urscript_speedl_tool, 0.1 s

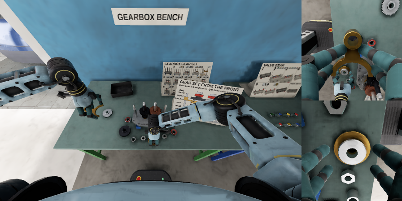R 19 678 220, 0 100 0, 0 0 -100, 61, tips 18 -39 131, 19 38 131, -19 38 131, -19 -39 131. L -270 408 263, 0 100 0, 0 0 100, 15, tips 19 16 129, 19 -15 128, -19 -37 131, -19 38 131. Base. Head 0 52. Camera 728, 0 78 62, 100 0 0

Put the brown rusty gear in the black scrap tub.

speedl(in_tool([0.011, -0.062, -0.219, 0.00, 0.00, 0.00]), a=5) # right
rq_move(83) # right
set_thumb([0.000, 0.000, 0.000]) # right
set_index([0.000, 0.000, 0.000]) # right
set_middle([0.000, 0.000, 0.000]) # right
set_ring([0.000, 0.000, 0.000]) # right
speedl(in_tool([0.000, 0.000, 0.000, 0.00, 0.00, 0.00]), a=5) # left
rq_move(255) # left
set_thumb([0.000, 0.000, 0.000]) # left
set_index([0.000, 0.000, 0.000]) # left
set_middle([0.000, 0.000, 0.000]) # left
set_ring([0.000, 0.000, 0.000]) # left
set_base([0.000, 0.000, 0.00])
set_head([0.00, 0.00])
